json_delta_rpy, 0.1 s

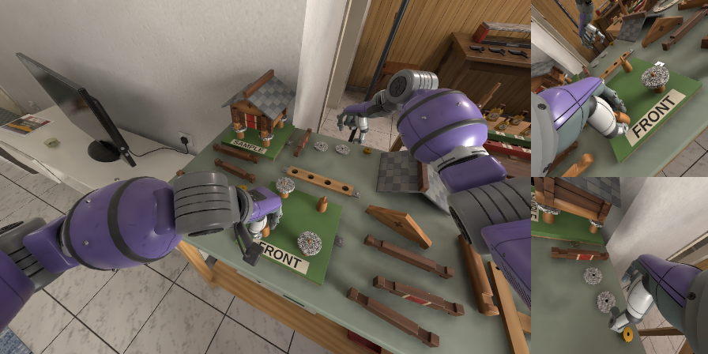R 705 -263 59, 0 0 -100, 93 36 0, 36, tips 15 12 112, 15 83 113, 6 43 74, -10 40 66. L 395 1 38, -1 0 -100, -78 63 1, 20, tips 14 -27 124, 24 -62 126, 6 -64 125, -10 -44 55. Base. Head 0 48. Camera 184 0 441, 67 0 -74, 0 -100 0

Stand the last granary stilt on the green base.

{"left": {"grip": 0.33, "thumb": {"thumb_x": 0.0, "thumb_y": 2.0, "thumb_z": 0.0}, "index": {"index_x": -0.2, "index_y": -3.6, "index_z": 0.0}, "middle": {"middle_x": 0.0, "middle_y": -2.2, "middle_z": 0.0}, "ring": {"ring_x": 0.0, "ring_y": 0.5, "ring_z": 2.5}}}
